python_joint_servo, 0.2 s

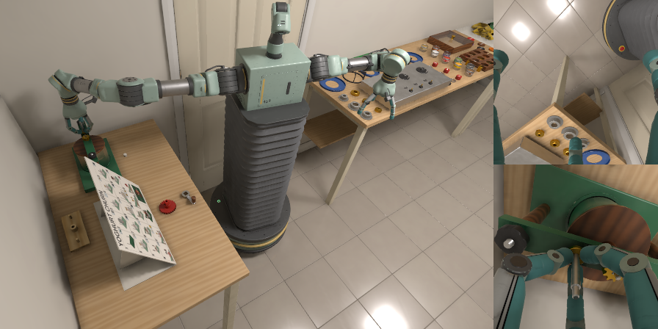R joints 123 78 70 51 46 102 21, -76 -814 183, 0 0 -100, 100 -4 0, 10, tips 0 -12 144, 13 7 145, -12 6 145. L joints 132 96 -100 133 -137 155 -115, 241 440 287, 1 0 -100, 0 -100 0, 142, tips 0 82 147, 71 -41 147, -71 -41 147. Torso joints 430. Base. Camera 1095 -564 1113, -62 28 -73, 34 94 7
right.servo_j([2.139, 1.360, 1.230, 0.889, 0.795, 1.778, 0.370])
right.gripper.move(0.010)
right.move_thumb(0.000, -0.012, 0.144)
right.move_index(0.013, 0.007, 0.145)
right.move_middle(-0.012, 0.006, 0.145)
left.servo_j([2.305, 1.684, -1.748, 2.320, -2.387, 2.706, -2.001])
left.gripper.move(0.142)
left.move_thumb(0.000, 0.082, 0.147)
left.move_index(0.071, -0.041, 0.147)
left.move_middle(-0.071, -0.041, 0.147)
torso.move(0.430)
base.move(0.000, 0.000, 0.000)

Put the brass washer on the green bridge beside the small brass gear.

right.servo_j([2.137, 1.359, 1.249, 0.894, 0.793, 1.760, 0.378])
right.gripper.move(0.000)
right.move_thumb(0.000, -0.008, 0.143)
right.move_index(0.006, 0.003, 0.141)
right.move_middle(-0.005, 0.003, 0.141)
left.servo_j([2.306, 1.683, -1.749, 2.320, -2.386, 2.705, -2.000])
